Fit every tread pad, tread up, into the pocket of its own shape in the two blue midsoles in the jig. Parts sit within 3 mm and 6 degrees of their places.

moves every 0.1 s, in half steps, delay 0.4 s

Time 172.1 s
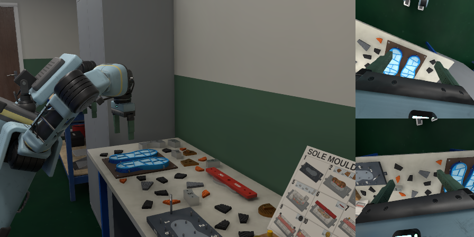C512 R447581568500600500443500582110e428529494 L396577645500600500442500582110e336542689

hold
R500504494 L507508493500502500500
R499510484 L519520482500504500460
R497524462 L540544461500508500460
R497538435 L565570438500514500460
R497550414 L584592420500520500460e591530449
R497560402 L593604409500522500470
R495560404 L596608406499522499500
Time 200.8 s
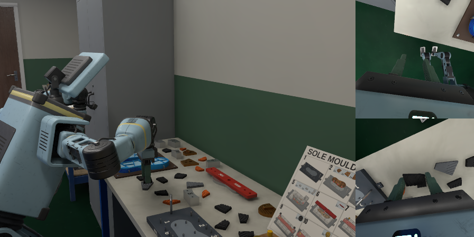C512 R467625573500600500459500591054e453582501 L367615705500600500543500410043e300573739

R462500627503436500500
R457502627501436501500e543514648
R451502624501434501500e528492646
R448500621503434500500e513474638
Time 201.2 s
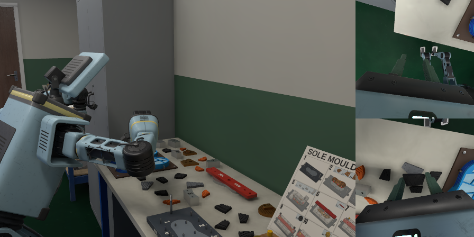C512 R461625601500600500420500560054e474589531 L368615705500600500543500410043e300573739

R444498619503436500500e500470633
R440500618503436500500e487482634
R436502613503436500500e476494631
R435502606501438501500e467500623
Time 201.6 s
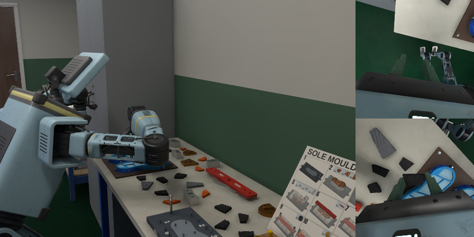C512 R452625625499600499402499521054e480590555 L368615705500600500543500410043e300573739

R440514591501446501500e465506600
R450526573503456500500
R469534543503472500500
R485534519501488501500
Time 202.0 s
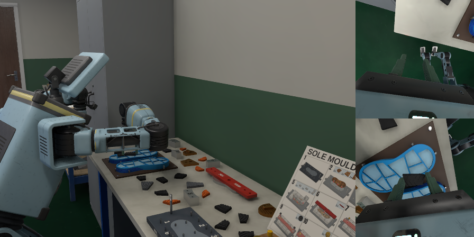C512 R437625653500600499406499467054e475586591 L367615705500600500543500410043e300573739

R497522506
R500508500500500500500
hold
hold
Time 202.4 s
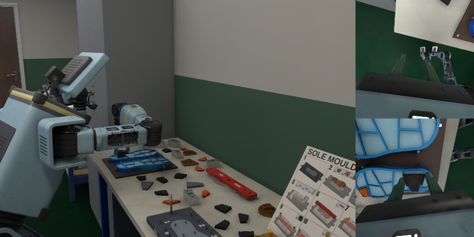C512 R428631666500600499419500442054e470589603 L367615705500600500543500410043e300573739

R504500499
R507502499
R507502499
R504502499
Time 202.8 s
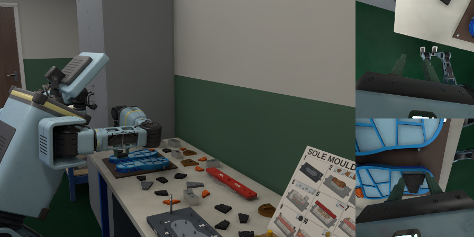C512 R428632666500600500419500441054e470590603 L367615705500600500543500410043e300573739

R501504499
R501506499
R500506500
R500506500
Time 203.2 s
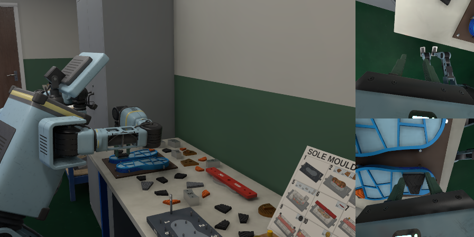C512 R429633666500600500419499441054e470590602 L367615705500600500543500410043e300573739

R500506500
R500504500
R500504500
R500504500500500500510
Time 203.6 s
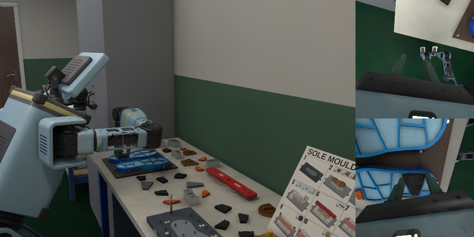C512 R429634666500600500419499441054e470591602 L367615705500600500543500410043e300573739

R500502500500500500507
hold
hold
hold
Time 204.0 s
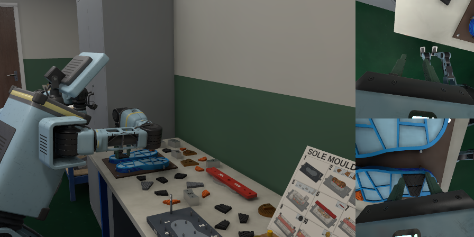C512 R429635666500600500419500441054e470591602 L367615705500600500543500410043e300573739

hold
R501480499500498500500
R505460493500494500490
R515450475500482500500
R529454452500468500500
R546472423501448499500e532484422
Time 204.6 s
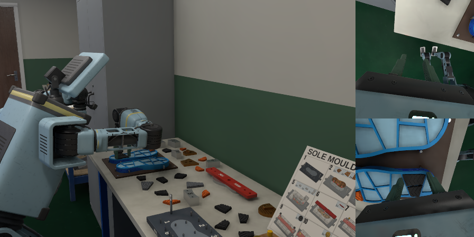C512 R429635666500600499419499441061e470591602 L367615705500600500543500410043e300573739

R556490402501432499500e536474391
R563500391500424500500e531482374
R565498388500422500500e521500366
R566500385499422499500e508506364
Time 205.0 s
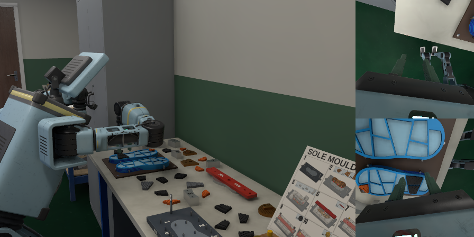C512 R434625659500600500431500427051e473587597 L367615705500600500543500410043e300573739

R564504389499424499500
R556518405499432499500
R544534424499444499500
R527540453499466499500
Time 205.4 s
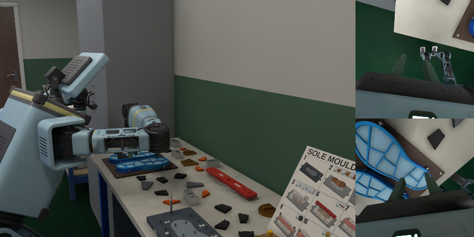C512 R450624632501600500489500401051e480585562 L368615705500600500543500410043e300573739

R512538478500484500500
R505524493
hold
hold
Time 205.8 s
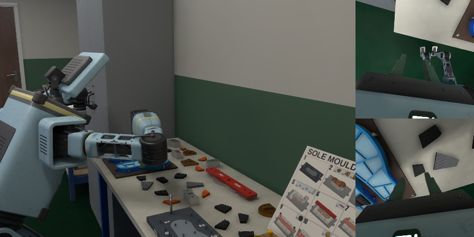C512 R459629616501600500527500404051e478587544 L367615705500600500543500410043e300573739

hold
R500506500
R500514500
R499522499
R499526499
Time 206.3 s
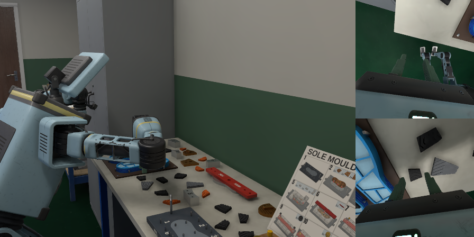C512 R460633614501600500531500405051e477589539 L367615705500600500543500410043e300573739

R499528499
R500526500
R500518500
R500510500
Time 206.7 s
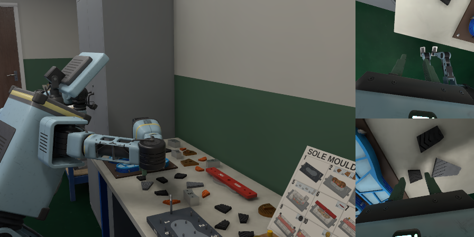C512 R460638614501600500531500405051e477591539 L367615705500600500543500410043e300573739

R500504500
hold
R500500500500500500483
hold
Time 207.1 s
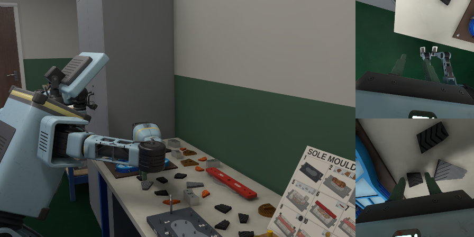C512 R460642614501600500531500405051e476593539 L367615705500600500543500410043e300573739

hold
hold
hold
R500500500500500500494
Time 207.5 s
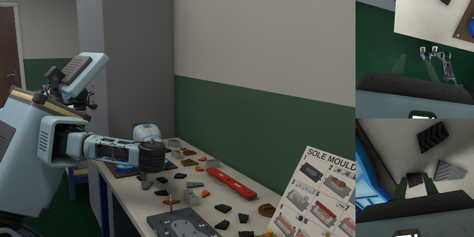C512 R460642614501600500531500405038e476593539 L367615705500600500543500410043e300573739

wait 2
R500480503
R495458507e505478512
R486434523500496500500
R471422543499494501500
R456436568499490501500
R447466581499488501500
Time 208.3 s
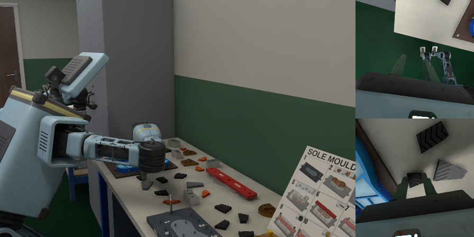C512 R460639614501600501531500405037e477591540 L368615705500600500543500410043e300573739

R447498578500488500500e506494604
R455520566500490500500e501504581
R471532540501494501500e497514549
R487534518
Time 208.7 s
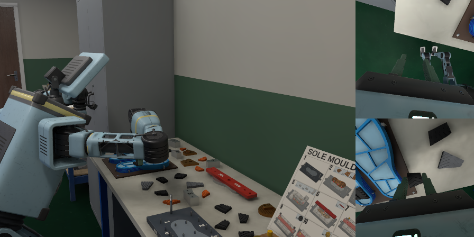C512 R452625625500600500536500407037e480586558 L367615705500600500543500410043e300573739

R495522507
R499508501
hold
hold
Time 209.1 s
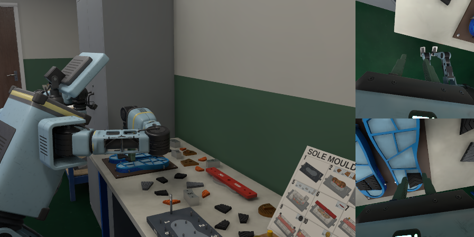C512 R444629637500600499542499409037e480587570 L367615705500600500543500410043e300573739

hold
R500506500500498500500
R500510500
R500512500
R500508500
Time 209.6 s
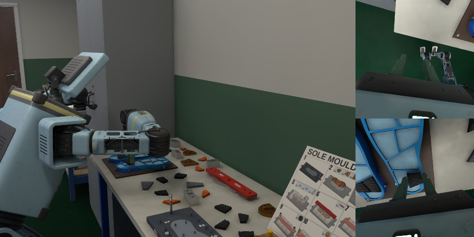C512 R444631638500600500542500409037e480589570 L367615705500600500543500410043e300573739

R500506500
R500506500
R500506500
R500504500
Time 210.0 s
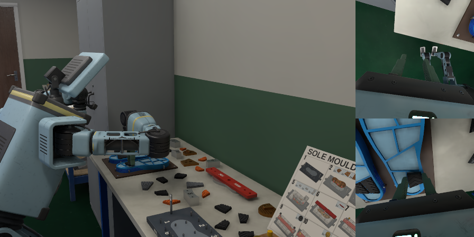C512 R444633638500600500543500410037e480590570 L367615705500600500543500410043e300573739

R500504500
R500504500500500500510
R500502500500500500507
hold
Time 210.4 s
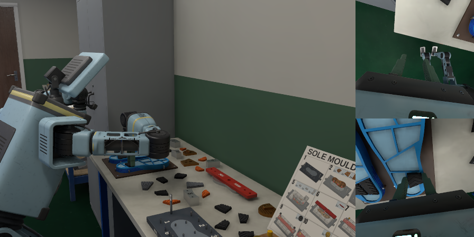C512 R444635638500600500543500410037e480591570 L367615705500600500543500410043e300573739

hold
hold
hold
R501480499
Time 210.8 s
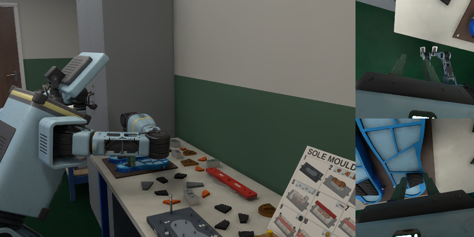C512 R444635638500600500543500410044e480591570 L367615705500600500543500410043e300573739

R507458496500500500540
R525450480500500500540
R548454461499502499538
R573472438
R592492423e493494389
R601502415500502500500e484494385
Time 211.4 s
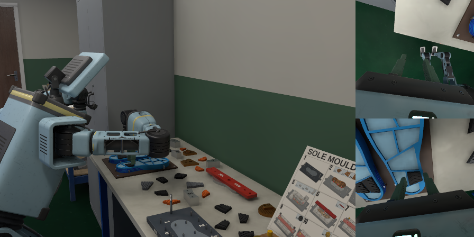C512 R445629637500600500543500410055e480588568 L367615705500600500543500410043e300573739

R600502416
R588516427499502499500
R572534439
R545542461
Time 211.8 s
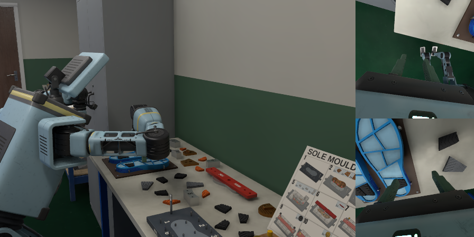C512 R462625623500600500542500409086e479586546 L368615705500600500543500410043e300573739

R521540481
R507524496
hold
R499500501
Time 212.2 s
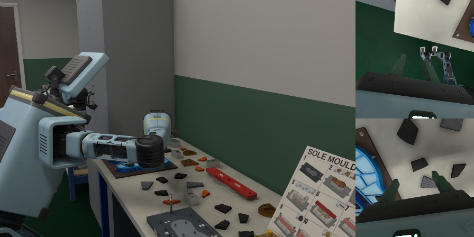C512 R478628609500600500541500409086e475587534 L367615705500600500543500410043e300573739

hold
hold
hold
R500506500500500500482
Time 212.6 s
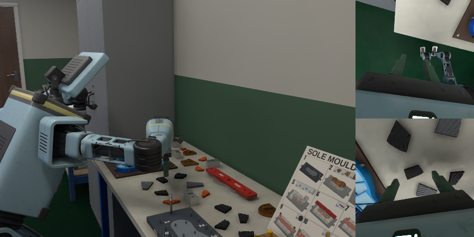C512 R481633607500600499540499409086e474589531 L367615705500600500543500410043e300573739

R500514500
R500522500
R500528500
R500528500
R500524500
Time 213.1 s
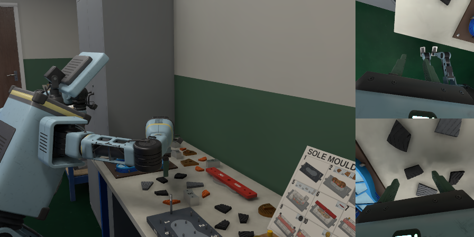C512 R481634607501600500540499409080e474589531 L367615705500600500543500410043e300573739

R500518500
R500510500
R500504500
hold
